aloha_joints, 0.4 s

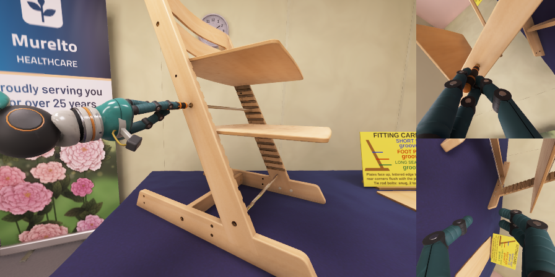R joints 1 91 -14 119 35 -17 51, 485 -388 222, 83 25 -49, 47 15 87, 46, tips 0 -32 145, 12 31 147, -12 32 146. L joints 92 72 -105 111 126 45 -66, 609 161 367, 85 -51 10, 37 45 -81, 0, tips 0 -11 147, 12 -35 157, -12 -13 156. Torso joints 484. Base. Head 5 7. Camera 200 10 363, 99 9 -13, 9 -100 0
[1.597, 1.254, -1.834, 1.931, 2.207, 0.780, -1.157, 0.00, 0.000, -0.011, 0.147, 0.012, -0.035, 0.157, -0.012, -0.013, 0.156, 0.012, 1.595, -0.239, 2.077, 0.605, -0.289, 0.896, 0.37, 0.000, -0.032, 0.145, 0.012, 0.031, 0.147, -0.012, 0.032, 0.146, 0.484, 0.000, 0.000, 0.000, 0.094, 0.127]

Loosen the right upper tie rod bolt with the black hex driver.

[1.588, 1.239, -1.813, 1.938, 2.260, 0.792, -1.112, 0.00, 0.000, -0.042, 0.121, 0.012, 0.027, 0.138, -0.012, -0.034, 0.157, 0.015, 1.595, -0.244, 2.073, 0.607, -0.286, 0.894, 0.37, 0.000, -0.032, 0.145, 0.012, 0.031, 0.147, -0.012, 0.031, 0.146, 0.484, 0.000, 0.000, 0.000, 0.092, 0.127]
